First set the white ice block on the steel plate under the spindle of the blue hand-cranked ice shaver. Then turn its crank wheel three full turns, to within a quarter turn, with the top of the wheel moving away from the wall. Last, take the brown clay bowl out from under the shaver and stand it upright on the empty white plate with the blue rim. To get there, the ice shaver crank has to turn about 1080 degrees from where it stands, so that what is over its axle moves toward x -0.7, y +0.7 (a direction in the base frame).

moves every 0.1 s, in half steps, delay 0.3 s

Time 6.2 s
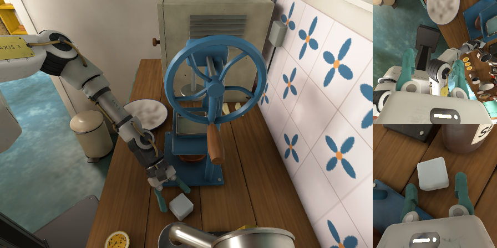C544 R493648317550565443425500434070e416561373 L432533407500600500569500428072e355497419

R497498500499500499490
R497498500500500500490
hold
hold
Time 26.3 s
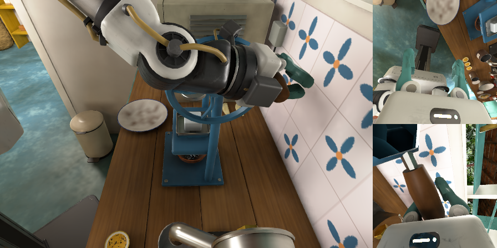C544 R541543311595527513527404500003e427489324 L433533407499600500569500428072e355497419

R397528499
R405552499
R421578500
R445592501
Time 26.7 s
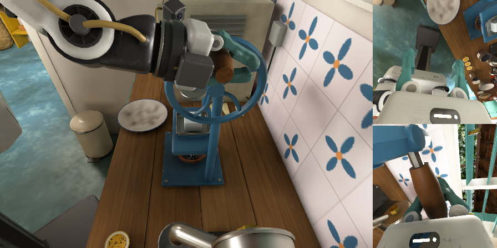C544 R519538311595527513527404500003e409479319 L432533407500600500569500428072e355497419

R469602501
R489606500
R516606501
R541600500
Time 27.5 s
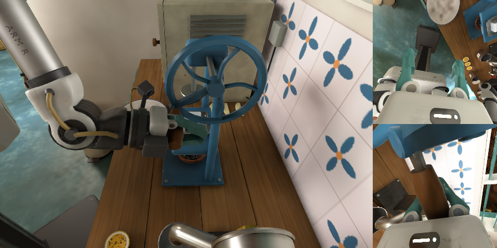C544 R509572311595527514528404500002e426489327 L431533407500600500569500428072e355497419

R552504502500500500540
R534498502499500501540
R516496501499500501540
R506498503499500501540e501498493
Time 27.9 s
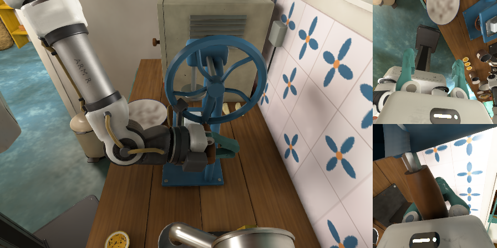C544 R525580311595527514527404500002e438501330 L432533407500600500569500428072e355497419

R501498501501500501540e501498493
R501500501501500501540e500500497
R501500501499500501519
hold
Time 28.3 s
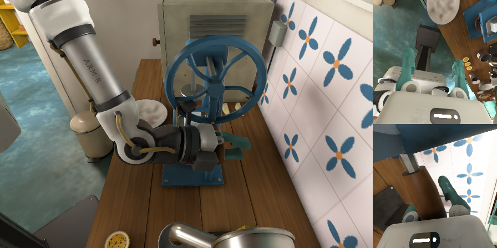C544 R528580311595527514527404500026e440502329 L432533407500600500569500428072e355497419

R501498501500500500500
hold
hold
hold
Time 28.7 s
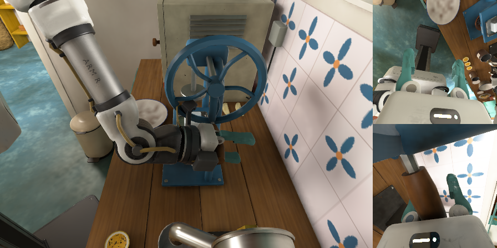C544 R528580311595528514528404500050e440502329 L432533407500600500569500428072e355497419

R490496499 L497498509
R477492498 L498500520
R452486493 L496500534
R429480491 L492498544
R412478492 L492496547
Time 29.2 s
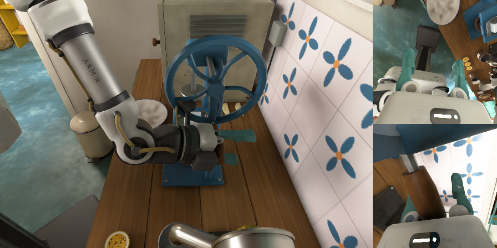C544 R527580311595527514527404500058e439502329 L432533408500600500569500428072e355497419

R407486498500500503500 L495498547
R416510512500500508500 L497500538
R429536527498502514500 L497500527
R442558542498502517500 L498498514
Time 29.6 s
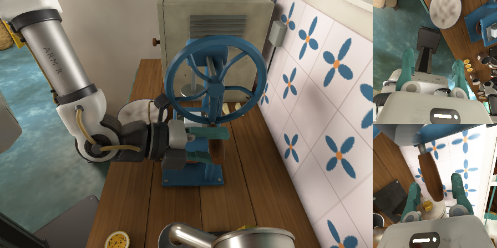C544 R512576310595528513528404500058e433495328 L432533417500600500569500428072e354498421

R447572554498502520466 L497498506
R448576561498504523500
R450572565497504524500
R452570570497504524500
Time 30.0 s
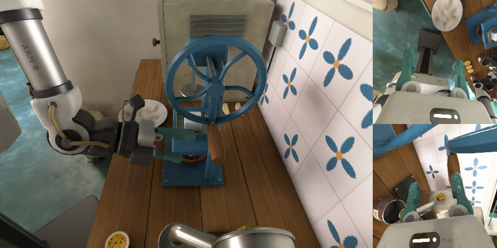C544 R498585316592537512538407501058e429492330 L432533422500600500569500428072e355500422

R452566572498502523500
R453564574498502523500
R456562574497504521500
R463564575495504523500
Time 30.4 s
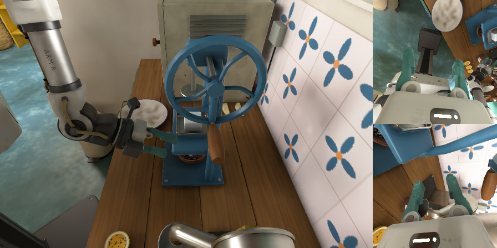C544 R489600330585552508552415501029e430497340 L432533422500600500569500428072e354500422

R473568576497504524500e497534541
R489574574498504526500
R502576568498504523500
R515570557498502520500
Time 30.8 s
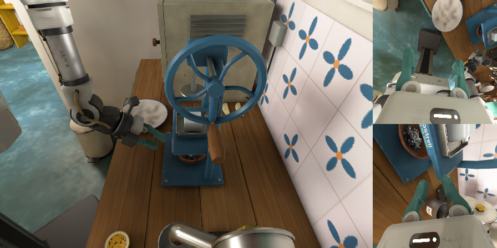C544 R481614346576565505565424502024e428503351 L432533422500600500569500428072e354500422

R520558546499500516500
R518538530500500511500
R512522517499500507500
R506508505
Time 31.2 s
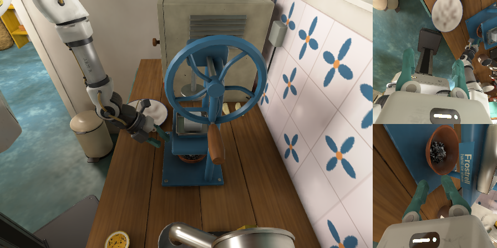C544 R482630359565576502576435501024e429513359 L432533422500600500569500428072e354499422

hold
hold
hold
hold
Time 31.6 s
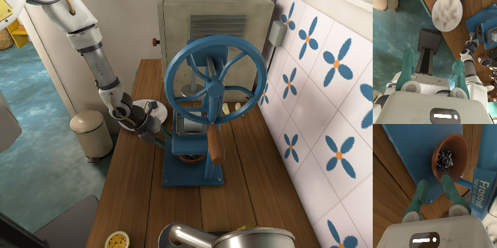C544 R485635363561579501579439502024e430518361 L432533422500600500569500428072e354499422

R500498497
R501498496 L496498496
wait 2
L497498500
hold
R503502500
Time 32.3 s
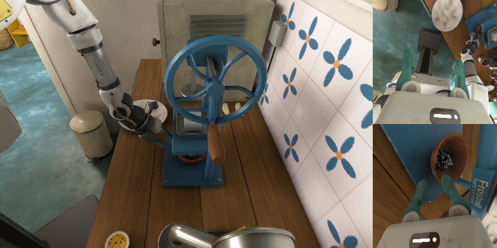C544 R485635362561579501579439502024e431518361 L431533422500600500569500428072e354499422

R510512501501500499500
R518524501500500497500
R526534502500500497500
R527534500
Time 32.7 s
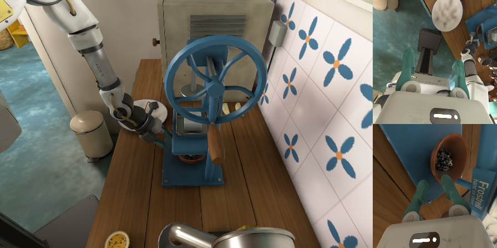C544 R486635363562579501579438502024e431519361 L431533422500600500569500428072e354499422

R523528499
R513516498
hold
hold
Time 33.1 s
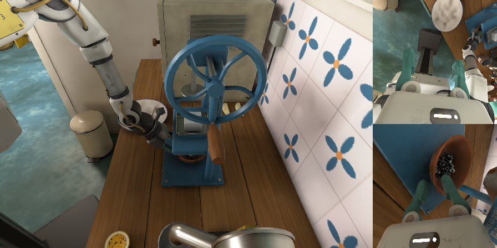C544 R491642363563578501578437501024e434526361 L432533422500600500569500428072e354499422

R497498500
R500498500500500500476
hold
hold
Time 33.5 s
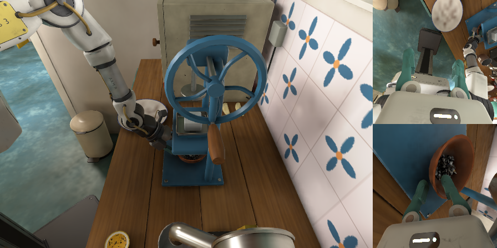C544 R493644363563578501578437501024e435529361 L431533422500600500569500428072e354499422

hold
hold
R497498500
hold
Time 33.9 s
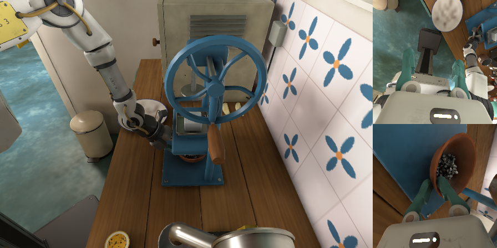C544 R493644363562578501578438501007e435529361 L432533422500600500569500428072e354499422

hold
R499496499
hold
hold
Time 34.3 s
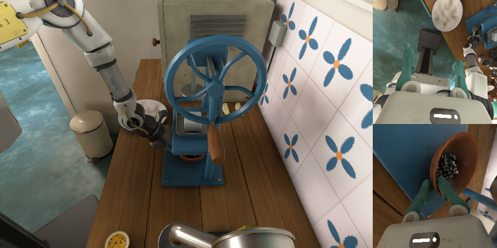C544 R493644363562578501578438501007e435529361 L432533422500600500569500428072e354499422

hold
hold
R496496499
hold
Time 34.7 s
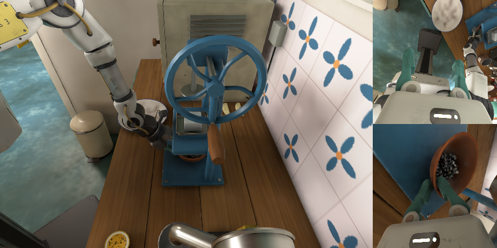C544 R493644363562578501578438501007e435529361 L432533422500600500569500428072e354499422

R497496500
hold
hold
R490494499
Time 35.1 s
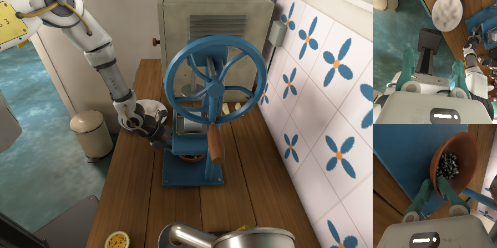C544 R493644363562578501578438501007e435529361 L432533422500600500569500428072e354499422

R482490499
R463484501
R448482503501502501500
R427478508e474468511
